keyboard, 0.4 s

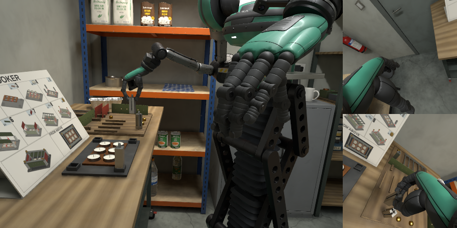R -157 177 970, -1 100 0, -99 -1 16, 17, tips 16 32 124, 24 64 125, 6 64 125, -10 43 56, -22 42 51. L 114 78 303, 1 100 -1, 88 0 48, 96, tips 15 12 123, 21 -106 124, 4 -106 125, -13 -107 122, -28 -104 102. Base. Camera 1191, 1 24 97, 100 -3 0

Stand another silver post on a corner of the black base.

R> d15 f11 s88 q6 x14
